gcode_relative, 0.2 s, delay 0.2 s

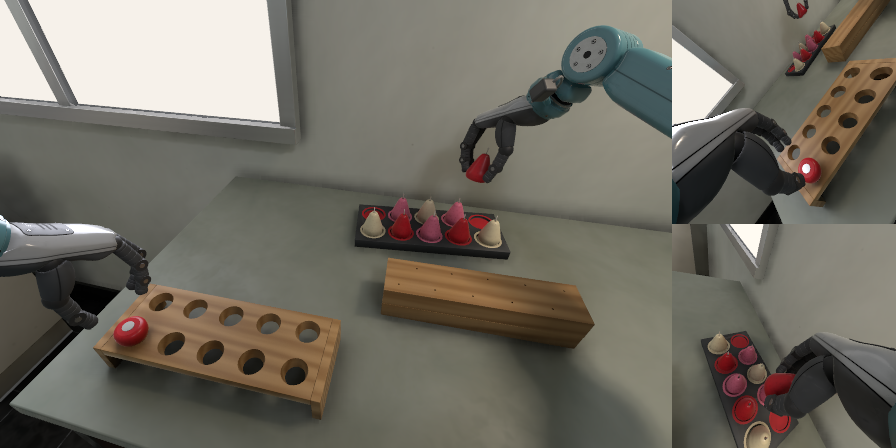R 620 -416 162, -11 22 -97, 99 12 -9, 33, tips 15 20 124, 21 67 125, 4 68 125. L 511 172 123, 1 0 -100, -72 70 0, 45, tips 15 -16 124, 24 -77 125, 7 -77 125. Base. Head -16 38. Camera 191 -24 440, 76 -22 -61, -28 -96 0

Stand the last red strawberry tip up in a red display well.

T1 G91 G1 X3.5 Y-19.5 Z-20.4 A-4.3 B-2.3 C2.0 S17.6
